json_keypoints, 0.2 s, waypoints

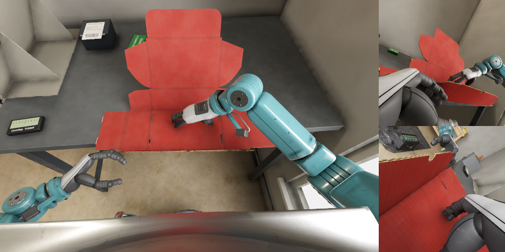R 428 -30 863, 25 2 -97, 0 100 2, 96, tips 13 -11 123, 20 105 124, 4 104 125. L 276 185 877, -9 -96 -26, -96 15 -22, 38, tips 15 -21 125, 21 -73 126, 4 -73 125. Base. Camera 125 -2 1369, 51 -2 -86, -4 -100 0
{"right": {"points": [397.7, -33.2, 979.4, 428.4, -88.4, 862.0, 427.9, 27.6, 864.6], "thumb": [12.5, -10.8, 123.2], "index": [20.3, 105.4, 124.2], "middle": [3.9, 104.2, 124.8]}, "left": {"points": [287.1, 300.7, 907.5, 248.6, 189.5, 870.3, 304.2, 181.0, 882.9], "thumb": [15.1, -20.6, 124.5], "index": [21.0, -73.3, 125.7], "middle": [4.2, -73.3, 125.0]}, "base": [0.0, 0.0, 0.000]}

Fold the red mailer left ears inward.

{"right": {"points": [400.2, -36.4, 964.8, 429.4, -93.5, 847.9, 429.5, 22.5, 849.0], "thumb": [20.4, -13.7, 123.1], "index": [22.3, 102.1, 125.4], "middle": [3.9, 102.6, 125.8]}, "left": {"points": [324.0, 285.9, 912.5, 278.4, 176.7, 874.6, 340.2, 165.1, 888.6], "thumb": [15.1, -16.6, 124.5], "index": [21.0, -77.3, 125.7], "middle": [4.2, -77.3, 125.0]}}
